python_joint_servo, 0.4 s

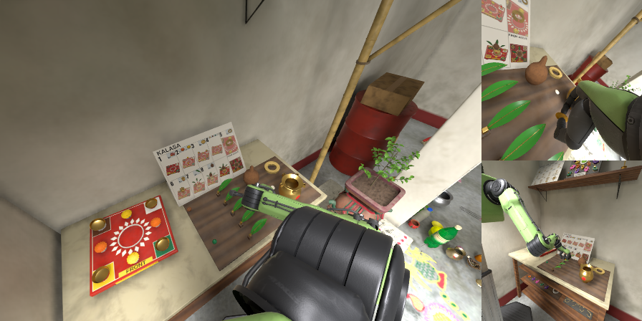R joints -20 42 110 -89 95, 323 -458 895, 0 -4 -100, 18 -98 4, 3, tips 18 34 106, 18 58 108, 6 45 64, -10 42 57. Torso joints 833. Base. Head -50 45. Camera 102 -63 1591, 46 -54 -71, -77 -64 0
arm.servo_j([-0.344, 0.734, 1.928, -1.561, 1.654])
arm.gripper.move(0.003)
arm.move_thumb(0.018, 0.034, 0.106)
arm.move_index(0.018, 0.058, 0.108)
arm.move_middle(0.006, 0.045, 0.064)
arm.move_ring(-0.010, 0.042, 0.057)
torso.move(0.833)
base.move(0.000, 0.000, 0.000)
head.move(-0.872, 0.784)

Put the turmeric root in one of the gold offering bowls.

arm.servo_j([-0.341, 0.732, 1.926, -1.561, 1.650])
arm.gripper.move(0.000)
arm.move_thumb(0.019, 0.037, 0.105)
arm.move_index(0.019, 0.055, 0.107)
base.move(0.000, 0.000, 0.034)
